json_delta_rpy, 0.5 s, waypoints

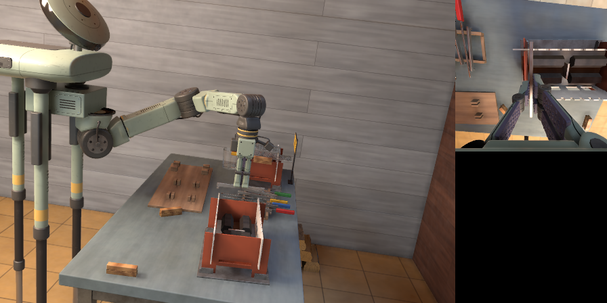R 759 -127 197, 0 1 -100, 8 -100 -1, 5. Base. Camera 815 -1494 659, -8 96 -26, 99 11 11

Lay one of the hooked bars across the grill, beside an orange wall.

{"arm": {"position": {"x": -0.4, "y": -9.2, "z": -18.2}, "rotation": {"roll": -0.3, "pitch": -0.1, "yaw": -0.1}, "grip": 0.00}}
